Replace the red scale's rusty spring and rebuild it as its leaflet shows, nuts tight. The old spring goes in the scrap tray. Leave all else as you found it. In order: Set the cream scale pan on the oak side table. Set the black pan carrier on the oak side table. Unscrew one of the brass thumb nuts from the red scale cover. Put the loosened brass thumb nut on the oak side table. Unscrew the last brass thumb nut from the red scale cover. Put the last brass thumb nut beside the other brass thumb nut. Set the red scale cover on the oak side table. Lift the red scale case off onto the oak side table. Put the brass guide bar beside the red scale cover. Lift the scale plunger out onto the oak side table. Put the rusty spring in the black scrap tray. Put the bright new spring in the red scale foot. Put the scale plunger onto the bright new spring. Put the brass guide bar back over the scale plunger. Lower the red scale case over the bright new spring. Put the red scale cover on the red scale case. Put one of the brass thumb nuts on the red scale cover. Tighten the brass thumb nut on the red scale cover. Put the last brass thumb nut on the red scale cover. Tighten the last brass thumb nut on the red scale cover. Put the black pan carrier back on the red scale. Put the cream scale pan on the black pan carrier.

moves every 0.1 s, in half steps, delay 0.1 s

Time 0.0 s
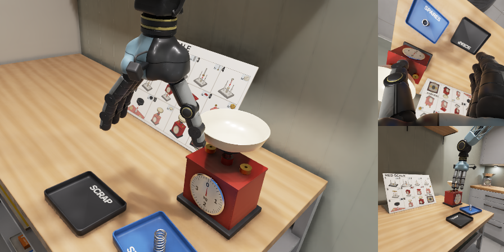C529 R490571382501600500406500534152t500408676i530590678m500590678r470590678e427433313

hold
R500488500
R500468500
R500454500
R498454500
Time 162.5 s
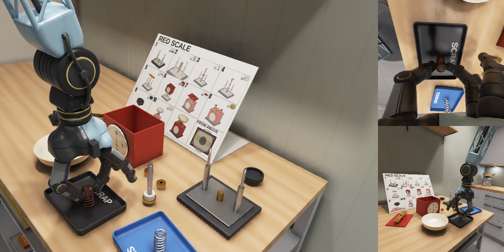C529 R456614380505600504570494572019t500478675i530594676m500520677r470596676e421439343

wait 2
R500500500
Rt500503499m500495498
Rt500501500m500499500
Rt500499500m500501500
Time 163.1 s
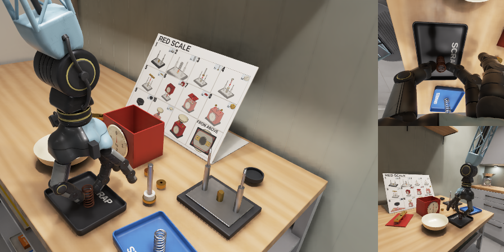C529 R456614380505600504570493572019t500478675i530594676m500520677r470596676e421439343

hold
Rt500498500m500501500
hold
Rt500495500i500502499m500505500r500502499
R500496500t500495500i500515492r500515492
R500472500i500517491r500517490
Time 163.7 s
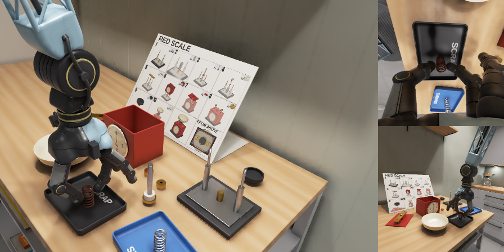C529 R456614380505600504570493572027t500474676i530595676m500524678r470597676e421439343

R502442500i500517490m500502500r500516490
R509418493i500515490r500513491
R519410488i500513490r500512490
R530424481i500510492r500509492
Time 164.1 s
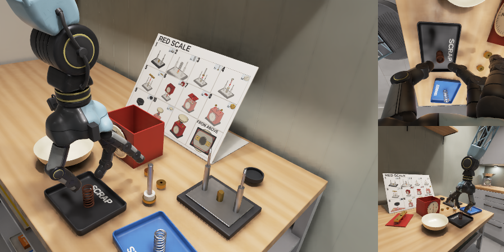C529 R457602380506600504570493571033t500471676i530616664m500527678r470617664e415434336

R540444474i500506495r500506495
R557470464
R572488454498500502500e533504468
R583498445e547510471
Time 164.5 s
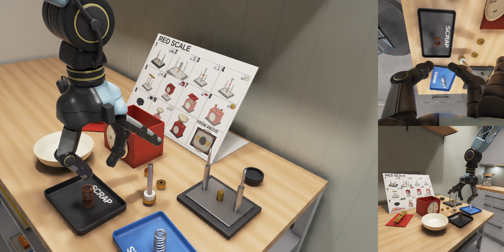C529 R466591373505600504570493572033t500471676i530624657m500527678r470625657e411429326

R589500443500500502500e548512475
R581504447500500502500e544514481
R568512455
R566530459
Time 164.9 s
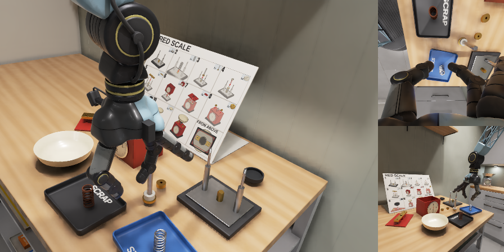C529 R483592362503600504570495572033t500471676i530624657m500527678r470625657e421431320

R568546457
R562552459
R551544467500500500500
R528526479
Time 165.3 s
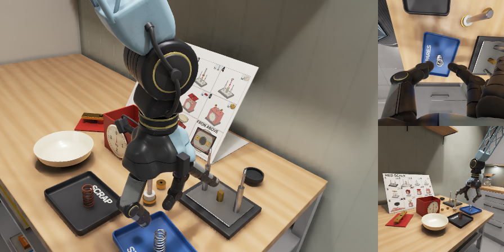C529 R496601354503600504570495572033t500471676i530624657m500527678r470624657e433437319

hold
hold
hold
R496518500
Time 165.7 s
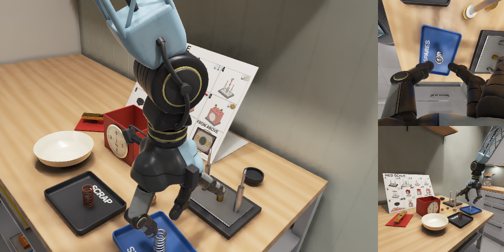C529 R499603352503600504570495572033t500471676i530624657m500527678r470624657e437440319

R494538499
R494546499
R500538500t500501500m500499500
R500528500t500505500m500495500
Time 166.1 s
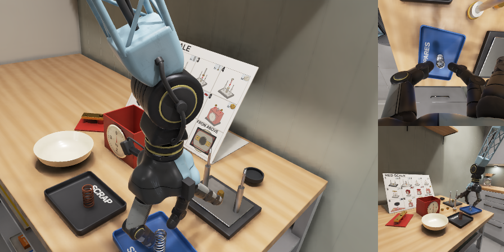C529 R498610352503600504570495572033t500471676i530624657m500527678r470624657e441442321

R500520500t500508500m500492500
R500512500t500511500m500490500
Rt500502499i500499501m500497499
R500500500t500504498i500495505m500493497r500497503
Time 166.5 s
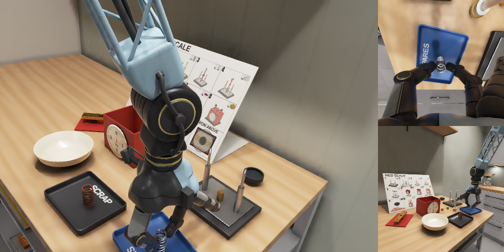C529 R498614352503600504570495572020t500477676i530624657m500521678r470624657e444445322

Rt500506497i500493506m500489495r500492507
Ri500493506r500491508
Ri500492506m500490497r500491507
R500496500i500492506r500491506
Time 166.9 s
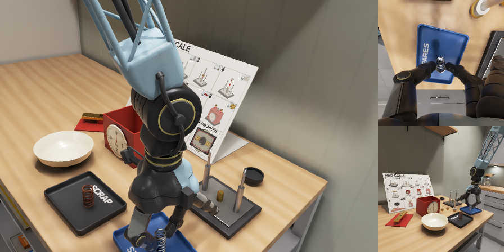C529 R498614352503600504570495572019t500477675i530618663m500519677r470617664e444445322

R500480500i500492506r500493505
R500458502i500492505r500492505
R509428509i500493505r500492505
R520406522
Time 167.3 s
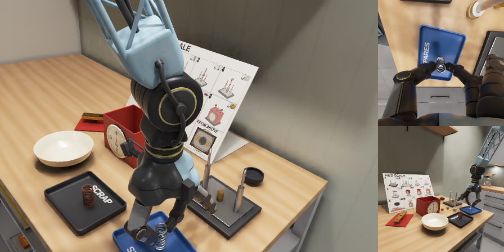C529 R498608353503600504570495572019t500477675i530608670m500519677r470608670e441443321

R532398535i500496502r500495503
R541404544i500501499r500496502
R549426551
R554448557i500499501r500498501
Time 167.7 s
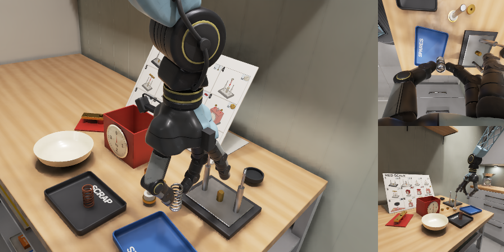C529 R505588360504600504570495572019t500477675i530605672m500519677r470601674e432436319

R556474561i500496502m500491497r500498501
R556490561i500497502r500497501
R550512555i500501499r500498501
R545526550i500499500r500498501
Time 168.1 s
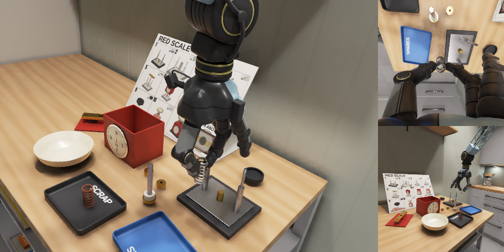C529 R516583372503600503570496572019t500477675i530603673m500519677r470598675e436440324

R547550549i500499500r500498501
R552566555i500497501
R548568553500502498500i500496502e558562536
R539554542e545550528
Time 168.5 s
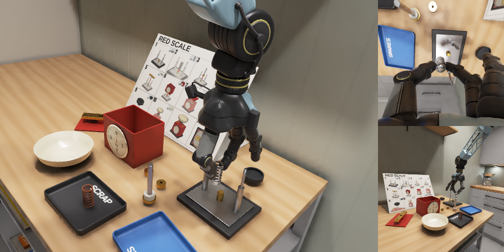C529 R526594383502600503570496572019t500477675i530601674m500519677r470596676e446450332

R522528522i500496502r500499500e524528516
R509510507e507508505
Re498498498
Ri500498501
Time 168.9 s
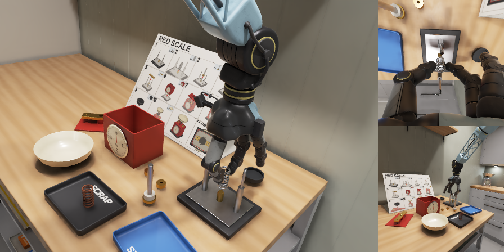C529 R530599387503600503570496571019t500477675i530597675m500519677r470595676e453458336

R500502500502500500500
R500514500502500504500
R500526498503500506500
R502530498503500506500
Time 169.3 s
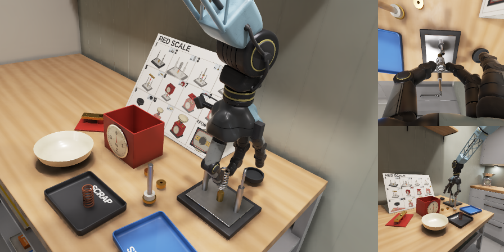C529 R530601387502600504570496571019t500477675i530596676m500519677r470595676e453458335

R500524500
R498520500
R498522500
R500524500
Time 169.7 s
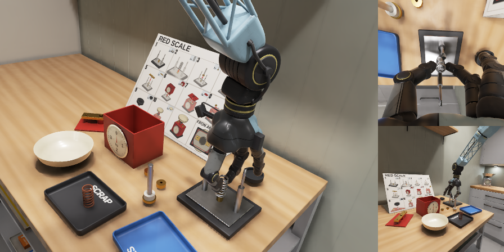C529 R530606387500600505570496571019t500477675i530596676m500519677r470595676e457461335

R500520500
R500512500
hold
hold
